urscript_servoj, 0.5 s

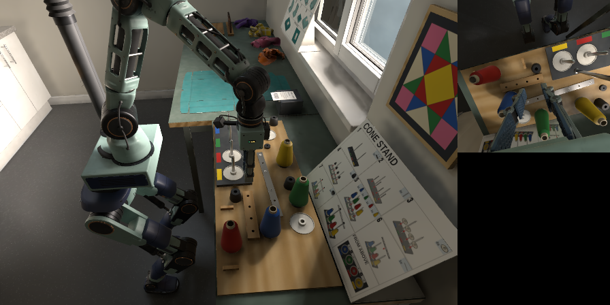R joints -15 19 -45 109 15 59 -37, 423 -169 169, -1 0 -100, 0 100 0, 40. Torso joints 276. Base. Camera 352 -696 727, 2 74 -67, 100 -6 -3
servoj([-0.2640, 0.3261, -0.7935, 1.9058, 0.2674, 1.0325, -0.6440])
rq_move(181)
set_torso([0.276])
set_base([0.000, 0.000, 0.0000])

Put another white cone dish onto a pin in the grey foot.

servoj([-0.0040, 0.6560, -0.6897, 1.4251, 0.4191, 1.2177, -0.7295])
